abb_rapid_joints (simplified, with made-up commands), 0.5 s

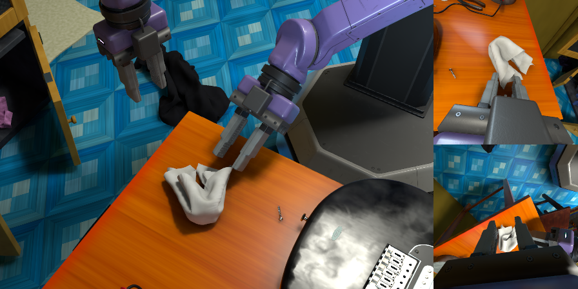R joints 87 30 99 47 57 107 93, 674 -266 838, 5 17 -98, -94 35 1, 36. L joints 102 -18 38 62 -113 -44 121, 668 -114 753, 80 -14 -58, -18 -98 0, 30. Torso joints 620. Camera 1127 122 1480, -52 -30 -80, -52 86 2
T_ROB_R: MoveAbsJ [86.9,30.4,99.1,47.5,57.4,106.7,93.3], v10, fine, tool0;
T_ROB_R: g_MoveTo 35.8;
T_ROB_L: MoveAbsJ [101.7,-18.3,38.0,62.0,-113.2,-44.4,121.2], v10, fine, tool0;
T_ROB_L: g_MoveTo 29.8;
Set_torso [619.8];

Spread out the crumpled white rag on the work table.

T_ROB_R: MoveAbsJ [86.7,29.8,99.0,46.3,57.5,106.5,92.7], v10, fine, tool0;
T_ROB_L: MoveAbsJ [95.0,-17.1,40.6,58.3,-120.6,-46.4,122.5], v60, fine, tool0;
Set_torso [621.1];
